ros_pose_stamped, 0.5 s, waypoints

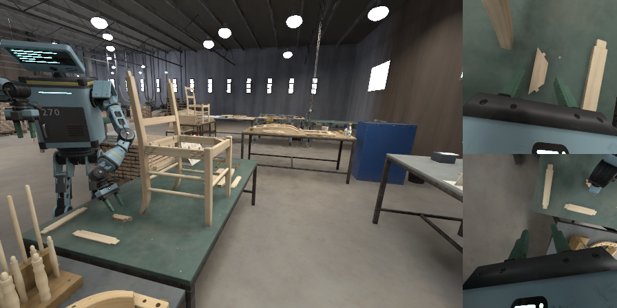R 465 12 1072, 1 0 -100, 8 100 0, 43. L 478 362 662, 25 43 -87, 86 -50 0, 59. Base. Camera 1675 699 1253, -94 26 -24, 26 97 2
right_pose: {position: {x: 0.4654, y: 0.0124, z: 1.0724}, orientation: {x: 0.042, y: 0.999, z: 0.002, w: 0.006}}
right_gripper: {position: 0.0432}
left_pose: {position: {x: 0.4776, y: 0.3625, z: 0.6620}, orientation: {x: -0.838, y: -0.481, z: -0.221, w: 0.129}}
left_gripper: {position: 0.0592}
base: {forward: 0.0000, left: 0.0000, turn_left: 0.000}

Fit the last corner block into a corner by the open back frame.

right_pose: {position: {x: 0.4655, y: 0.0125, z: 1.0723}, orientation: {x: 0.042, y: 0.999, z: 0.002, w: 0.006}}
right_gripper: {position: 0.0429}
left_pose: {position: {x: 0.4883, y: 0.3754, z: 0.6021}, orientation: {x: -0.839, y: -0.480, z: -0.221, w: 0.129}}
base: {forward: -0.0001, left: 0.0001, turn_left: 0.000}
